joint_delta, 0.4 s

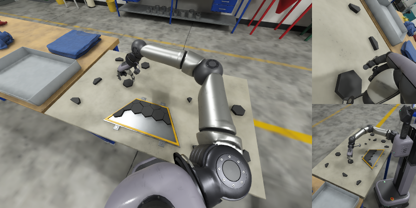R joints 100 34 81 78 -67 -54 -25, 582 -24 43, -1 0 -100, 46 89 0, 45, tips 12 0 105, 13 79 105, 5 36 62, -8 34 55. Torso joints 673. Base. Head -21 58. Camera 116 -26 471, 50 -19 -85, -36 -93 0

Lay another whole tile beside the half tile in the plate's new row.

R496499495497494512506499t500500500i500500500m500500500r500500499 B500500500 E500500
